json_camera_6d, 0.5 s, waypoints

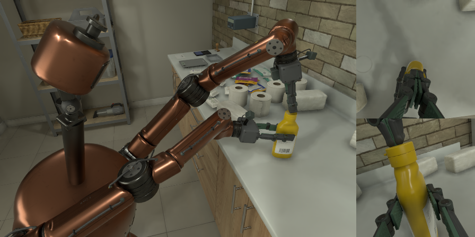R 411 55 874, 100 8 6, 1 54 -84, 45. L 410 -40 817, 34 81 47, -13 53 -84, 0. Camera 651, -6 -84 -53
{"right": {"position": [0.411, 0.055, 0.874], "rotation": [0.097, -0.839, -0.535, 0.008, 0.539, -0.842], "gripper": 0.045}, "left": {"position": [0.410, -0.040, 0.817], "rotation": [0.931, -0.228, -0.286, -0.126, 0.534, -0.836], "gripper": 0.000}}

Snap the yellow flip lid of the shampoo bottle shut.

{"right": {"position": [0.412, 0.056, 0.875], "rotation": [0.104, -0.839, -0.534, 0.008, 0.538, -0.843], "gripper": 0.064}, "left": {"position": [0.407, -0.066, 0.801], "rotation": [0.918, -0.257, -0.303, -0.126, 0.535, -0.835], "gripper": 0.000}}
